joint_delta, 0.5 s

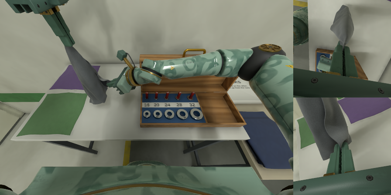R joints 96 16 -99 107 -136 30 33, 447 158 164, 22 84 -50, 96 -26 -2, 2. L joints 129 45 -89 99 -117 139 93, 441 223 348, 0 1 -100, 100 -6 0, 2. Torso joints 313. Base. Head 0 54. Camera 149 0 479, 58 0 -81, 0 -100 0

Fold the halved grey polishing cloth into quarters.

R546510483525556518478499 L516510472504523472289498 B500500500 E500500
